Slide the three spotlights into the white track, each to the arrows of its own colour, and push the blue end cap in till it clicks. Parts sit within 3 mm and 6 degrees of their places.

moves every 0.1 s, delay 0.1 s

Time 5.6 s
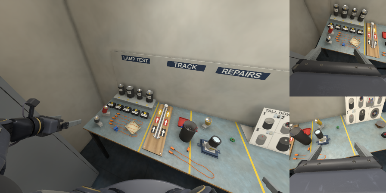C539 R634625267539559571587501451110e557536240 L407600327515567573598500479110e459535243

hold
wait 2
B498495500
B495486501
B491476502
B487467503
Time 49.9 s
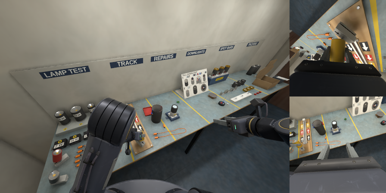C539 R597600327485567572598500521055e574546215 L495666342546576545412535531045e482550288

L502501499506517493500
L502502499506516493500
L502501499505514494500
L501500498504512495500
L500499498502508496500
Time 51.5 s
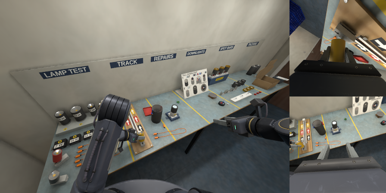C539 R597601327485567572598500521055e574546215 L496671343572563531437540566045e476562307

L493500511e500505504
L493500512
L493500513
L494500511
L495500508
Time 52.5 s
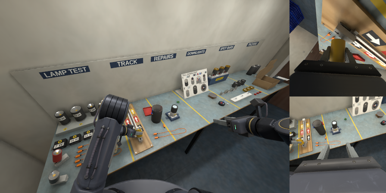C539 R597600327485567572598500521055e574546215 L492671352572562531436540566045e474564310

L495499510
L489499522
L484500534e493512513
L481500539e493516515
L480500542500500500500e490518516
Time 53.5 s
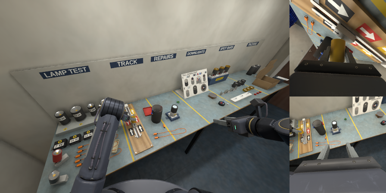C539 R597600327485567572598500521055e574546215 L477672386572563530437540567045e466578322

L480500542
L480500542500500500500
L480500542
L481500541
L483500536
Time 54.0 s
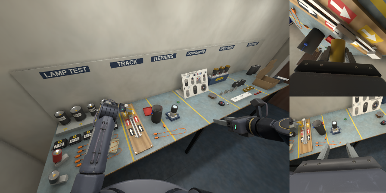C539 R597600327485567572598500521055e574546215 L466671409572563530437540567045e455593330

L486500529
L491500519
L495500511
hold
L499500501
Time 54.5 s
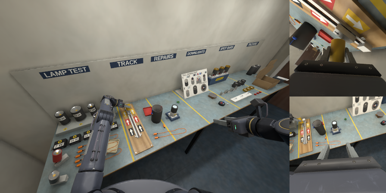C539 R597600327485567572598500521055e574546214 L461671421572563530437540567045e445609333

hold
hold
L501500499500500500523
hold
hold
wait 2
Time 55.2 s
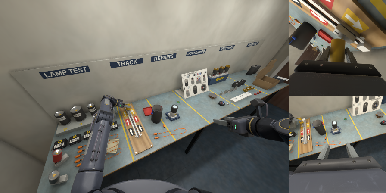C539 R597600327485567572598500521055e574546214 L461672421572563530437540566056e444610333

L500498498
L498497498
L491489495
L482479492500500500514
L474468488
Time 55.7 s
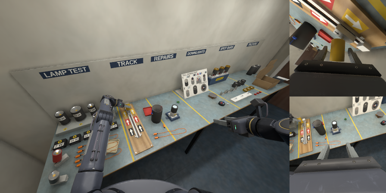C539 R597600327485567572598500521055e574546214 L459670420572563530437540566068e444608333

L467463484500500501500
L464469476501497504500
L463479467502494507500
L464488459502493508500
L464494456502493508500e511461483
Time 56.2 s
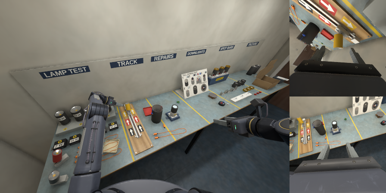C539 R597600327485567572598500521055e574546214 L442655410567566535432536564082e443589328

L466498456501493508500
L466500455501492509500
L465500454501492509500
L466501454500493509500
L466501454500493509500
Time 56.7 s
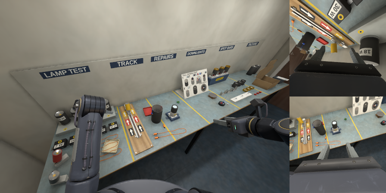C539 R597601327485567572598500521055e574546215 L424654386551573545419522554082e447570318

L466501455500493509500
L466502454500493508500e498486487
L466502453499493508500
L466502453499492509500
L466502454499492509500
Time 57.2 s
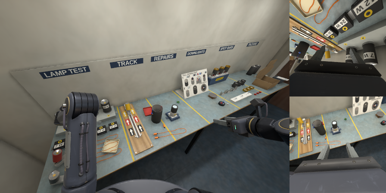C539 R597600327485567572598500521055e574546215 L406655362532580551410509542082e445560310

L466502453499493509500
L466502453499493508500e490494491
L466503453499492508500e489496493
L465503454498492509500e487497494
L466503454498493509500e485498494
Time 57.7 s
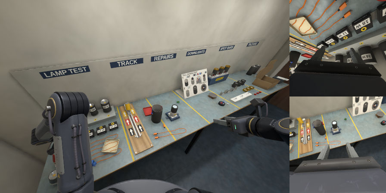C539 R597600327485567572598500521055e574546215 L388656337512584553404495529082e440556304

L466504453498492508500
L465506454498492508500
L466507457497493508500
L470509464497494507500
L477511474498495505500
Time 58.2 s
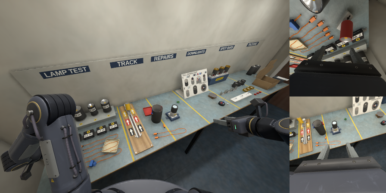C539 R597600327485567572598500521055e574546215 L369659313491586550403481516082e430556301

L484512485498496503500
L491510495499498502500e493510508
L497505500e498506506
L500501500500499501500
hold
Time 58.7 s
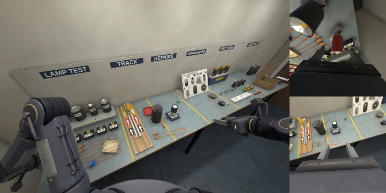C539 R597600327485567572598500521055e574546215 L362664305484587547404476511082e423560303

L500499499500500500500
L500499499
L500501500
L500507504
L498514508500499500483
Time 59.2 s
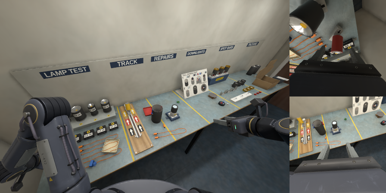C539 R597600327485567572598500521055e574546215 L362664306483587547404475511082e423560303

L496521512500498500500
L495525514500497500500
L496523512
L497518509
L498512506e496513509
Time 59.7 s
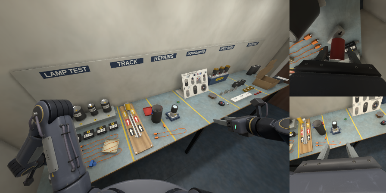C539 R597600327485567572598500521055e574546215 L360675312482587546403476508065e419568309

L499507503
L499503501
L500500500
hold
L500499499500500500460
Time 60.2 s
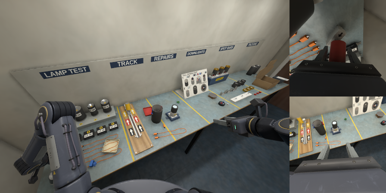C539 R597600327485567572598500521055e574546215 L359679314482587546403476508065e418572311

L500499499500500500460
L500499499500500500460
hold
hold
L500500499500500500460
L500500500500500500490
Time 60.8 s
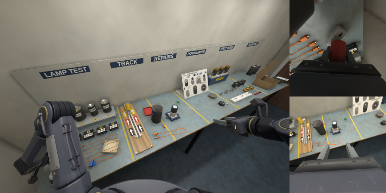C539 R597600327485567572598500521055e574546215 L359679314482587546403476508046e418572311

L500500500500500500490
L500498500500500500490
L501491499
L500482499
L500476499
L500476499
L501482500
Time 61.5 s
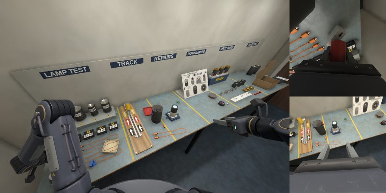C539 R597600327485567572598500521055e574546215 L359673314482587546403476508045e421567309

L501489500
L500495499
hold
hold
L500486499e508494498
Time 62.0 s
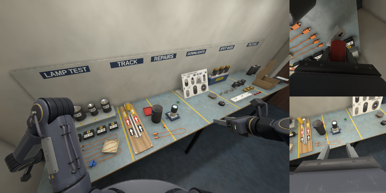C539 R597600327485567572598500521055e574546215 L359668314482587546403476508045e423563306

L500471499e515486492
L501457500e521478485
L501452500e524477483
L500455499e522482486
L500464499e517489491
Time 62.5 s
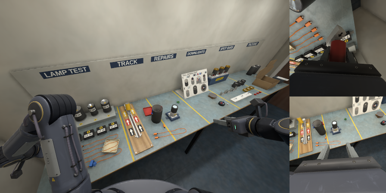C539 R597600327485567572598500521055e574546215 L359652314482587546403476508045e432555301

L500476500
L500485500
L500493499
L500497499
L500499499
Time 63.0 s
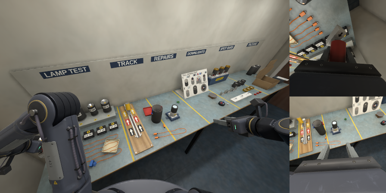C539 R597600327485567572598500521055e574546215 L359640314482587546403476508045e437552298

hold
hold
B500495503
B501486509
B501475516
B502465521
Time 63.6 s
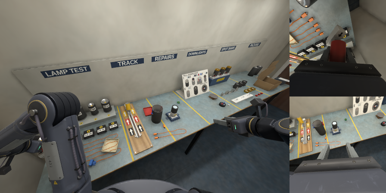C539 R597600327485567573598499521055e574546214 L360641314482587546403476508045e437552299

B503456527
B504448531
B504443535
B504437539
B505434542
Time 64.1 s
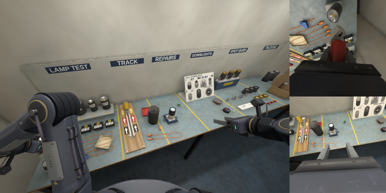C539 R597600327485567572598500521055e571546214 L359640314482587546403476508045e435551299

B505433542
B506430543
B505431542
B505435540
B504441537
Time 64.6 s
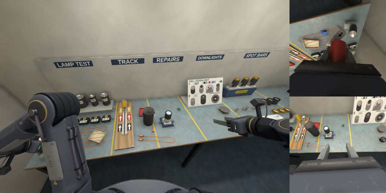C539 R596600327485567572598500521055e570546214 L359640314482587546403475508045e434551299

L497501499500500500500 B504445534
B503453529
B503461524
B502470519
B501480512
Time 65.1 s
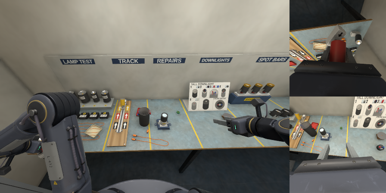C539 R596600327485567572598500521055e572546214 L359640314481587546403475508045e435551299

B500490507
hold
hold
hold
hold
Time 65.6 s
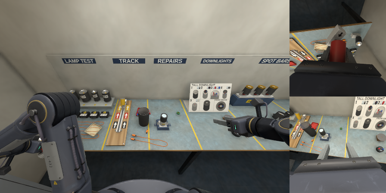C539 R597600327485567572598500521055e575546215 L359640314482587546403475508045e437551298

L511495505503498501500
L523493511507495502500
L536497518510493503500
L544505522512491504500
L547510523511490503500e546500499
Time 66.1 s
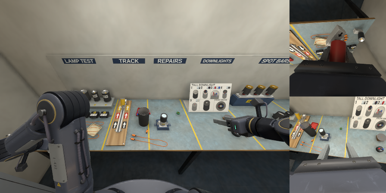C539 R597600327485567572598500521055e574546215 L370639320474580554404472497045e447549296

L547513522509490503500e549508505
L547514522507490503500e555515507
L547515522506490503500e561521506
L547516521504490502500e563525500
L545516519501490500500e559523490
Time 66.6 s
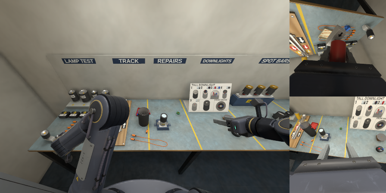C539 R597600327485567572598500521055e574546215 L395647332459570558409468475045e475554298

L545517519499490498500e548515480
L545518520497489497500e529502475
L545520519495489496500e504487477
L545521519494489495500
L545523519493488493500e462476500
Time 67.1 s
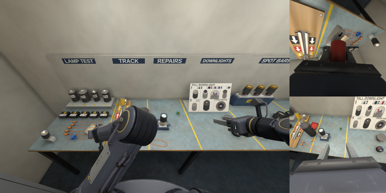C539 R597600327485567572598500521055e574546215 L420658343451575545414469459045e496559289

L543523518492489492500e459485513
L537523514492491492500e468496519
L528521512494492493500e477503521
L515516507496495494500
L506511503498497496500
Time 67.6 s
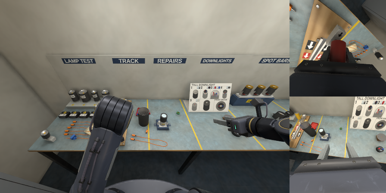C539 R597600327485567572598500521055e574546215 L439670352455585527419474447045e480554295

L501505500
hold
L499499499
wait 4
L499499499
hold
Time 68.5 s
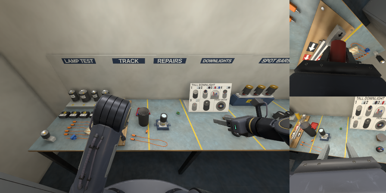C539 R597600327485567572598500521055e574546215 L440672353457587525420475446045e478555298

hold
L499504501500499500500
L499509503
L500509506
L500505507
L500502509
